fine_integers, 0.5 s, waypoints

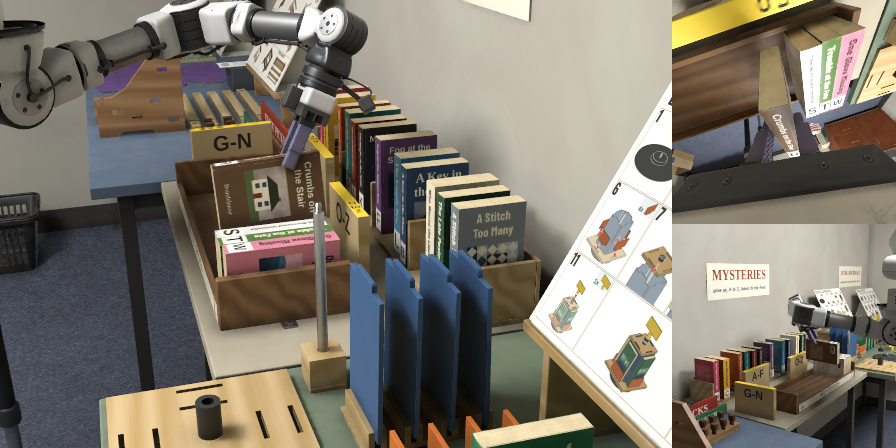R 657 -155 196, -47 -11 -88, -3 -99 14, 28. Base. Camera 355 -1510 630, 25 89 -37, 96 -28 -2
65744,-15511,19568,29279,-886,-7199,2784,0,0,0

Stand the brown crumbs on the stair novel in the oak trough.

65074,-16009,14908,28831,-971,-7896,1791,-10,16,3
